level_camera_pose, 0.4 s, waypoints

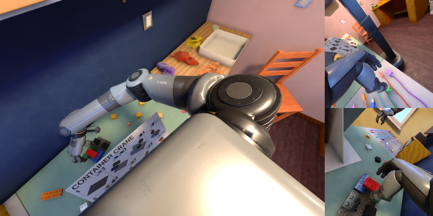R -399 662 115, 0 100 -2, -38 -2 -93, 55, tips 17 11 124, 27 82 125, 6 83 125, -13 40 65. L -412 631 -476, 0 100 -1, -82 0 -57, 50, tips 17 -13 124, 27 -80 125, 6 -80 124, -13 -40 67. Base. Camera 737, 0 86 51, 100 0 0
R400665279500600498462498407055t500500500i500500500m500500500r500500500 L397658131500600499418500443050t500500500i500500500m500500500r500500500 B500500500

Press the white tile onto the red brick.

R400665279500600498462498407063t500482500i502517501m500468472r500500501 Li500499500
